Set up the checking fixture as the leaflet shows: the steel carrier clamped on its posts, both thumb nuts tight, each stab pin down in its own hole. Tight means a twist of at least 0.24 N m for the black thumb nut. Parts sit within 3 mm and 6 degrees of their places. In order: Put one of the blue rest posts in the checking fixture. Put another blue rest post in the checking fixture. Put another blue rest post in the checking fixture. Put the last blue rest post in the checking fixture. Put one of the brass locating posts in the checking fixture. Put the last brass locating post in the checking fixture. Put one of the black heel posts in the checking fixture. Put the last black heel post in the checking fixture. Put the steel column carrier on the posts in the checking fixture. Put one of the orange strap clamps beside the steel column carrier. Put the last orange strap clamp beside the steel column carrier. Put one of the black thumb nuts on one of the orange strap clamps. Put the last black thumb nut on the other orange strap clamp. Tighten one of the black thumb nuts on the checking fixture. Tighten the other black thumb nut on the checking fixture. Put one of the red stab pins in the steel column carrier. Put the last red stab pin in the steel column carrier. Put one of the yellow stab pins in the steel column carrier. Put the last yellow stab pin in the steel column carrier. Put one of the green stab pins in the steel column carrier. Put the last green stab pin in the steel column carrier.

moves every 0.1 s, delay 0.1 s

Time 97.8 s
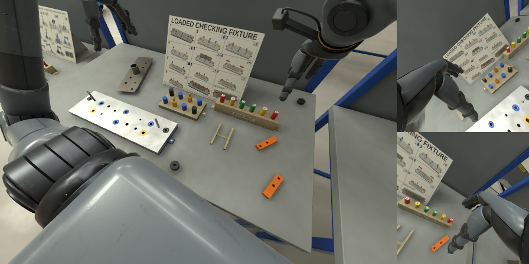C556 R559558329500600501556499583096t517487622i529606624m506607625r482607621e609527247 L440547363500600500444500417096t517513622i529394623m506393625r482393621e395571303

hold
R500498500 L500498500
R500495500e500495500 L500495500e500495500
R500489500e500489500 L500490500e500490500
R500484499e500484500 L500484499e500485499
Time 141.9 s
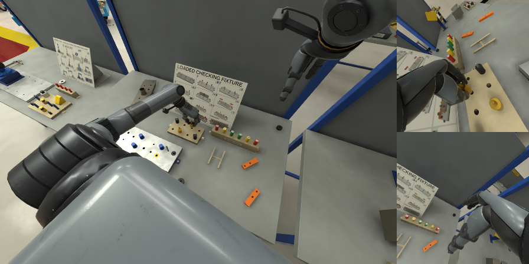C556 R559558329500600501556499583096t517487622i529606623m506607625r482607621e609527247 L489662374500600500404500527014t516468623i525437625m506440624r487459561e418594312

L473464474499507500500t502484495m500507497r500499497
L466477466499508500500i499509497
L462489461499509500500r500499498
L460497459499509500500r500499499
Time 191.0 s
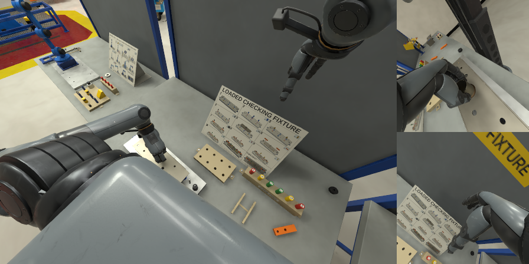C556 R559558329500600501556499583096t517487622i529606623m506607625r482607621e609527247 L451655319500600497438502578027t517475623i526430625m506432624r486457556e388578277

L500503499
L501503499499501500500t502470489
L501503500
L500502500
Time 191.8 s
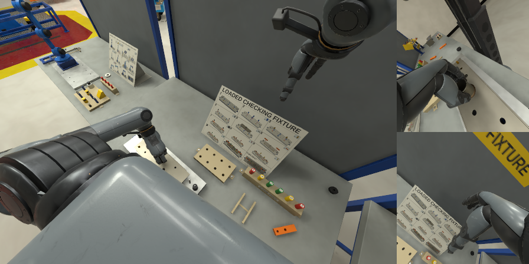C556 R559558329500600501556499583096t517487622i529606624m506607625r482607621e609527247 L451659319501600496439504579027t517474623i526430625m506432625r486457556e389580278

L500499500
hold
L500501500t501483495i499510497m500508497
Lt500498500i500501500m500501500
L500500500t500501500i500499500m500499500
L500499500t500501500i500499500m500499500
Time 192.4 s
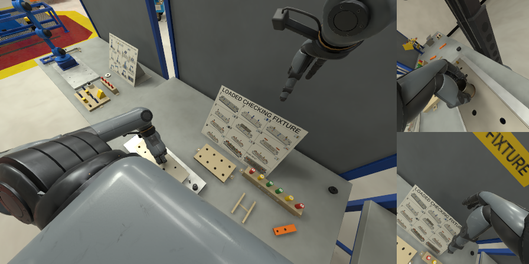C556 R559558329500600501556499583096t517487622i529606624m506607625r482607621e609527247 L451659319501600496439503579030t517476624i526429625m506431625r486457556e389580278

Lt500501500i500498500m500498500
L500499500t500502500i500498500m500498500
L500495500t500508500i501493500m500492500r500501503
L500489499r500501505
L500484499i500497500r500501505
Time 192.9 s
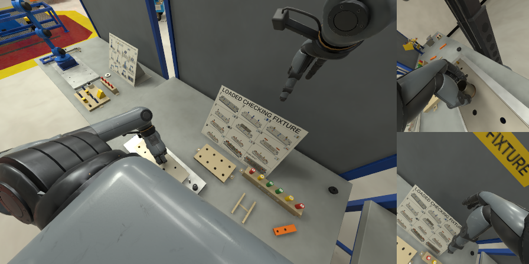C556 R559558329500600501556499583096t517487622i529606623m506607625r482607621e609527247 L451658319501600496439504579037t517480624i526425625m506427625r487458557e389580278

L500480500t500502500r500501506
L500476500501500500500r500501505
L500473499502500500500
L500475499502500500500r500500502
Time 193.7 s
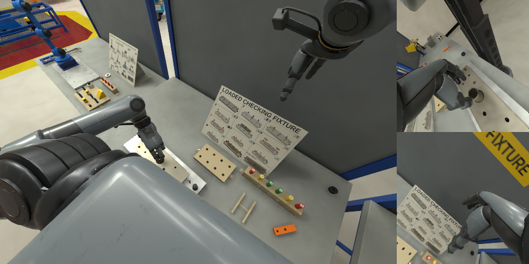C556 R559558329500600501556499583096t517487622i529606624m506607625r482607621e609527247 L451642319500600500439500579047t517485624i526422625m506421625r487460567e386574275

hold
L500500500
hold
hold
B495500493
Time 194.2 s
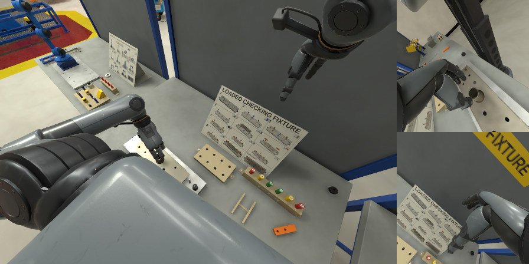C556 R559558329500600501556499583096t517487622i529606624m506607625r482607621e609527247 L451641319500600500439500579047t517485624i526422625m506421625r487460567e386574275

B486500480
B475501464
R499498494 B466502449
L500498495 B458502439
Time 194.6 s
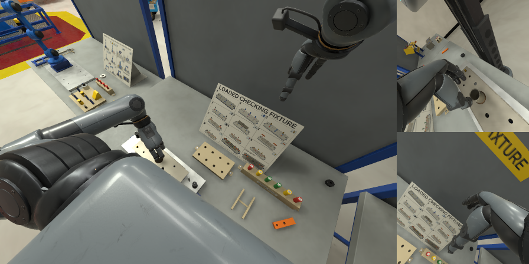C557 R559558329500600500556500583096t517487622i529606623m506607625r482607621e609527245 L451642319500600499439501579047t517485624i526422625m506421625r487460567e385574273

R500498494 B452503432
B448503428
L499500501 B448504426
B450503430
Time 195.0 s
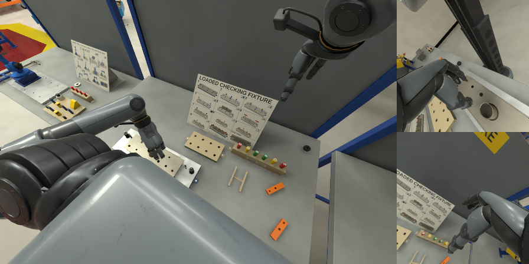C556 R559558329500600501556499583096t517487622i529606623m506607625r482607621e609527247 L451641319500600500439500579047t517485624i526422625m506421625r487460567e385574275

B454503436
B460502446
B469502456
L500501502 B479501471
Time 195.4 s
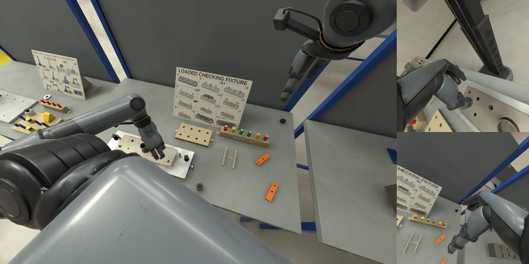C556 R559558329500600501556499583096t517487622i529606623m506607625r482607621e610527247 L451641320500600500439500579047t517485624i526422625m506421625r487460567e386574276

R500501505 L500501503 B489501487
L499501503
hold
hold
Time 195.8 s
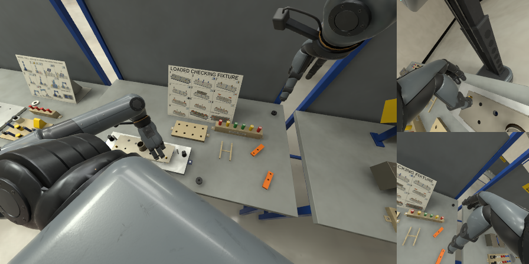C556 R559558329500600501556499583096t517487622i529606623m506607625r482607621e609527247 L451641320500600500439500579047t517485624i526422625m506421625r487460567e386574276

hold
hold
hold
hold
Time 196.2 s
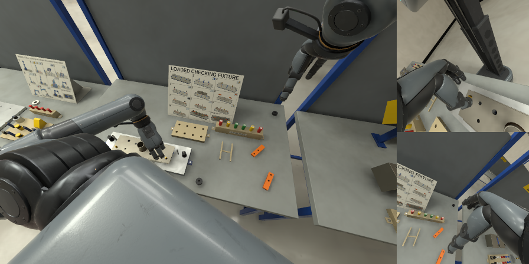C556 R559558329500600501556499583096t517487622i529606623m506607625r482607621e609527247 L451641319500600500439500579047t517485624i526422625m506421625r487460567e386574275

hold
hold
L510501501t500499500i500502500m500502500 B500500500
L521503501t500497500
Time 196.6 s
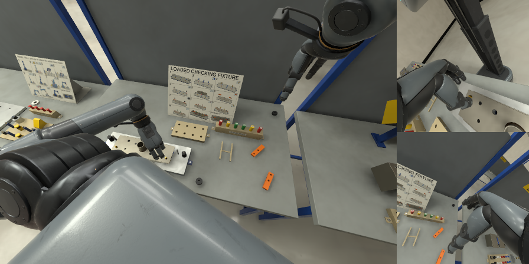C556 R559558329500600501556499583096t517487622i529606623m506607625r482607621e609527247 L451641319500600500439500579047t517485624i526422625m506421625r487460567e386574274

L537506502500499500500t500490499i500506499m500505499r500500499
L551508503500498500500t500499500i500502500m500501500r500501500
L560509503501497500500t500493499i500504499m500505499r500500499
L563509502501495500500t500502500i500498500m500499500r500500501
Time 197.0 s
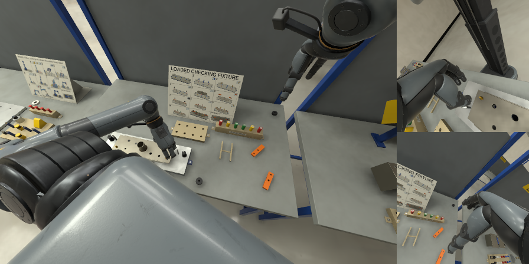C556 R559558329500600501556499583096t517487622i529606623m506607625r482607621e609527247 L466644320500600499438500578037t517479623i526427625m506425624r487460566e390579285

L564510500500495499500m500499500
L565510498500495499500e537534524
L565509496501495499500e541534520
L565509495501495499500
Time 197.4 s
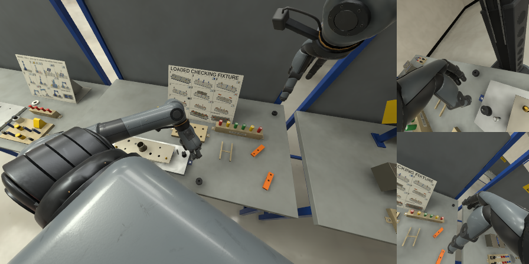C556 R559558329500600501556499583096t517487622i529606623m506607625r482607621e609527247 L492648320499600499433500574039t517480623i526425625m506425624r487460567e404591297

L565510493500494499500
L565510492500494499500
L565510490501495499500
L565510487501495499500
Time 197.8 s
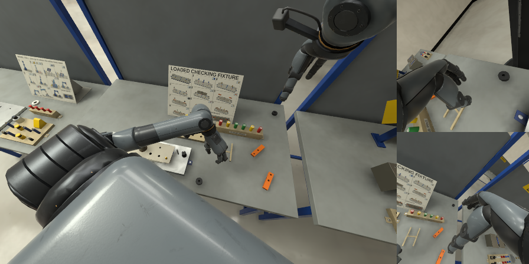C556 R559558329500600501556499583096t517487622i529606623m506607625r482607621e609527247 L520653317499600499427500568040t517481623i526425625m506425624r487460567e423603305

L564510484501495499500e552518500
L563510483501495498500
L562510480500495498500
L561510478500495499500
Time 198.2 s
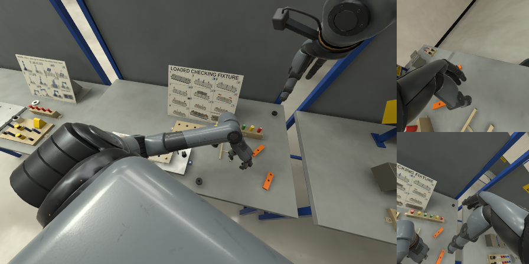C556 R559558329500600501556499583096t517487622i529606623m506607625r482607621e609527247 L547657311499600500423499563040t517481623i526425625m506425624r487460567e446610306

L560511476500495499500
L559512475501496499500e550498494
L551515476501497499500e543490505
L540517481e535487507
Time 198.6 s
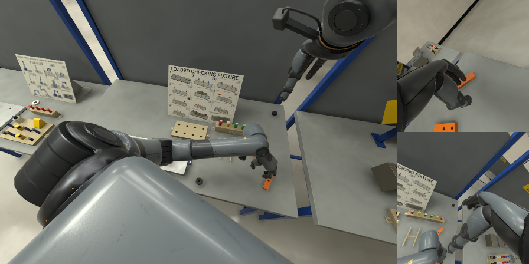C556 R559558329500600501556499583096t517487622i529606623m506607625r482607621e609527247 L573662301499600500419499558040t517481623i526425625m506425624r487460567e468611304

L524517490500499499500e523492501
L512515495
L504509498
hold
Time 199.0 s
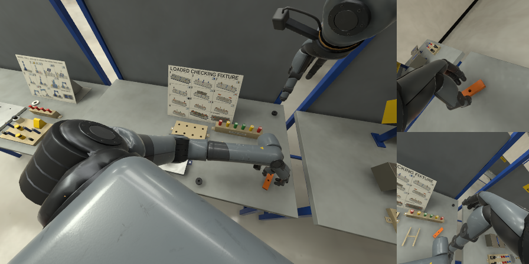C556 R559558329500600501556499583096t517487622i529606623m506607625r482607621e609527247 L584669296499600500418499557040t517481623i526425625m506425624r487460567e479607306

hold
hold
hold
hold
L499501500
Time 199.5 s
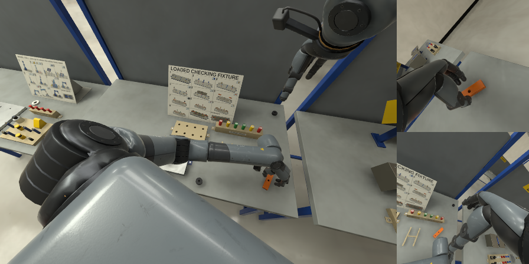C556 R559558329500600501556499583096t517487622i529606623m506607625r482607621e609527247 L585670296500600500418500557040t517481623i526425625m506425624r487460567e479607305

hold
hold
hold
L501501500
L501504500
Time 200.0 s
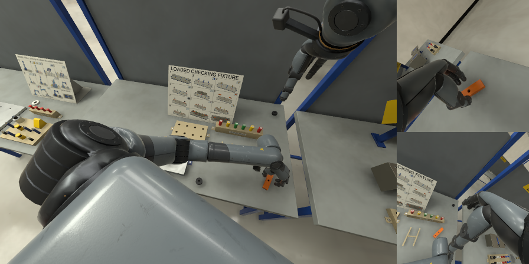C556 R559558329500600501556499583096t517487622i529606623m506607625r482607621e609527247 L585670296500600500418500557040t517481623i526425625m506425624r487460567e479607305

L501505499
L501505499
L501505499
L501506500
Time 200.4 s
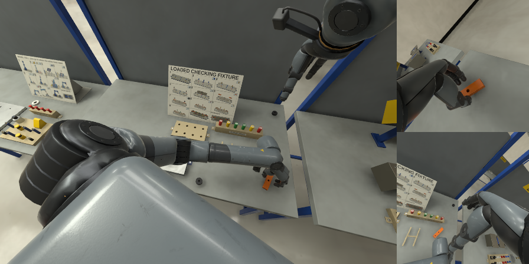C556 R559558329500600501556499583096t517487622i529606623m506607625r482607621e609527247 L585672295500600500418500557040t517481623i526425625m506425624r487460567e480607305

L501506500
L501505500
L500505500
L499505500
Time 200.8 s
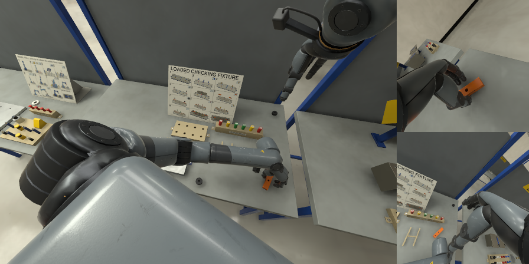C556 R559558329500600501556499583096t517487622i529606623m506607625r482607621e609527247 L585675295500600500418500557040t517481623i526425625m506425624r487460567e481607304

L500505499
L500505500
L500505500500501499500
L500505500
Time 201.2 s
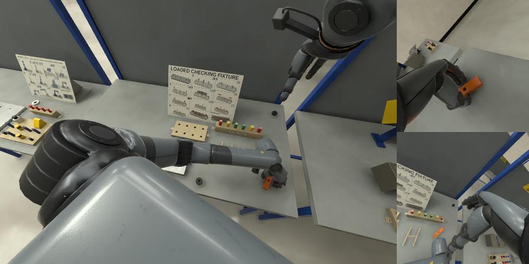C556 R559558329500600501556499583096t517487622i529606623m506607625r482607621e609527247 L585677295500600500418500557040t517481623i526425625m506425624r487460567e482608303

L499500500500500501500
hold
hold
hold
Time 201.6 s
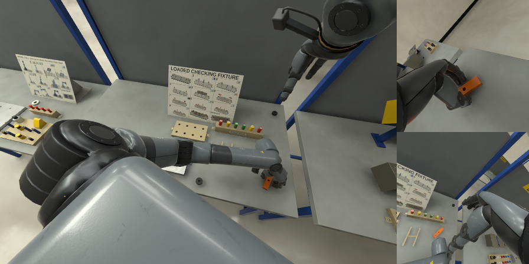C556 R559558329500600501556499583096t517487622i529606623m506607625r482607621e609527247 L585677295500600500418500558040t517481623i526425625m506425624r487460567e482607303

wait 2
L500500500500500499500t500497500i500504500m500504500
Lt500491500i499509500m500509500
Lt500489500i499512500m500512500
Lt500490500i499510500m500510500
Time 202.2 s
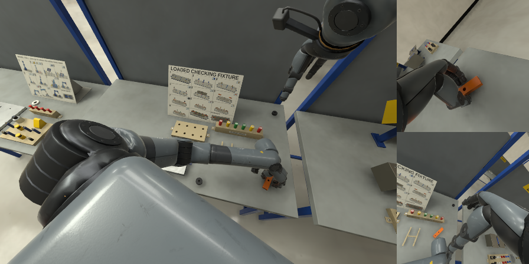C556 R559558329500600501556499583096t517487622i529606623m506607625r482607621e609527247 L585677295500600500418501557032t517478623i526429625m506429625r487460567e481608303

Lt500498499i500501499m500501499r500500499
Lt501488496i500504498m500504497r500500497
Lt503476491i499510496m500510495
Lt503473490i499513496m500512495r500500497
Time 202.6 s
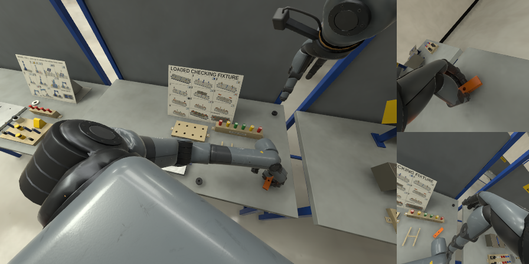C556 R559558329500600501556499583096t517487622i529606623m506607625r482607621e609527247 L585677295500600500418500557021t517472623i525435624m506435624r487460566e481608303

Lt503473490i499516495m500515494r500500497
Lr500500497
Lr500500497
Lt504472489r500500497
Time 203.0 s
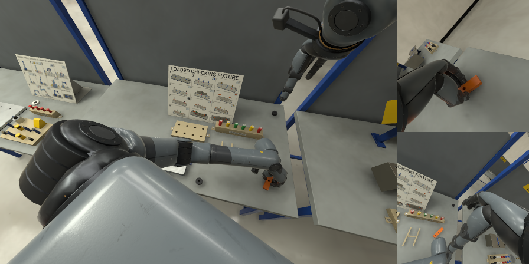C556 R559558329500600501556499583096t517487622i529606623m506607625r482607621e609527247 L585677295500600500418501557018t517470623i525436624m506436624r487460562e481608303

hold
L500497500r500499498
L500488500
L500475500
